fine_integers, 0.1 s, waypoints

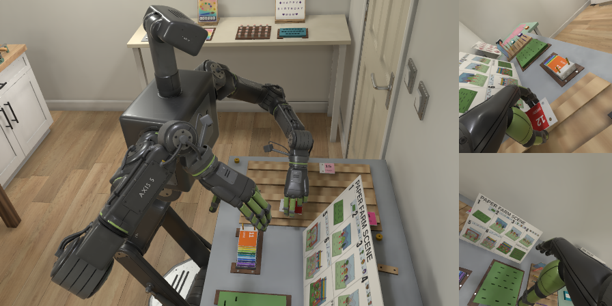R 302 -308 420, 0 0 -100, 100 0 0, 96, tips 15 -12 123, 21 106 124, 4 106 125, -13 107 122, -28 104 102. L 350 71 66, 1 -1 -100, -7 100 -1, 55, tips 15 -10 125, 24 -80 125, 6 -79 125, -10 -41 60, -22 -40 55. Base. Camera 506 -874 1069, -27 73 -63, 95 30 -7
30187,-30769,41989,-22204,-22209,21,9600,1495,-1204,12306,2111,10565,12424,395,10632,12532,-1254,10668,12163,-2814,10435,10223,35039,7055,6575,-1154,31315,-122,5478,1534,-970,12463,2388,-7962,12503,636,-7934,12507,-951,-4095,6023,-2152,-4012,5479,0,0,0

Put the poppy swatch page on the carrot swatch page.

30177,-30878,41961,-22211,-22218,14,9600,1492,-1200,12307,2113,10562,12425,393,10631,12533,-1256,10666,12164,-2816,10434,10224,32906,4147,9279,3438,31159,-108,3994,1574,-1538,12454,2374,-7842,12581,632,-7679,12454,-957,-4108,5999,-2130,-4012,5476,-33,-32,-1
